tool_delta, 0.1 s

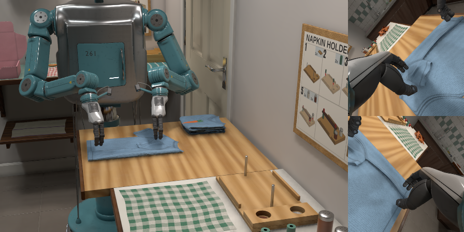R -284 630 1539, -3 100 5, 32 5 -95, 41, tips 15 19 124, 21 75 125, 4 75 125. L -70 630 1610, -2 100 5, -10 -5 99, 56, tips 15 -12 124, 21 -82 125, 4 -82 125. Base. Camera 684, 0 33 94, 100 1 0

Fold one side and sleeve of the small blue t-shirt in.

R509510498495500505501t500499500i500500500m500500500 L480484498505499515501t500500500i500499500m500500500 B500500500
